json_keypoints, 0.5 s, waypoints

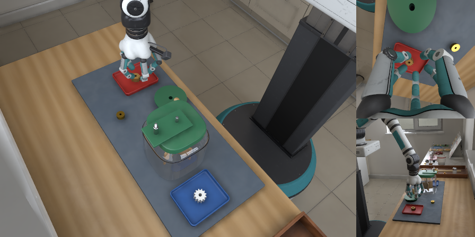R 573 -283 107, 0 -1 -100, 85 -53 1, 43, tips 0 -30 146, 28 -9 147, 17 24 147, -17 24 147, -28 -9 146. Base. Camera 874 262 766, -37 -42 -83, -80 60 6
{"arm": {"points": [572.1, -282.7, 226.7, 546.0, -266.6, 106.5, 599.2, -300.1, 106.9], "thumb": [0.0, -29.5, 146.2], "index": [27.8, -9.1, 146.7], "middle": [17.2, 23.7, 146.9], "ring": [-17.4, 23.8, 146.7], "little": [-27.7, -9.2, 146.5]}, "base": [0.0, 0.0, 0.000]}

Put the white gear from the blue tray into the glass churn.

{"arm": {"points": [602.2, -125.9, 342.2, 574.3, -111.6, 222.2, 629.8, -140.7, 222.3], "thumb": [0.0, -29.6, 146.2], "index": [28.2, -9.3, 146.9], "middle": [17.0, 23.6, 146.9], "ring": [-17.3, 23.4, 146.7], "little": [-28.0, -9.5, 146.0]}, "base": [0.0, 0.1, 0.000]}
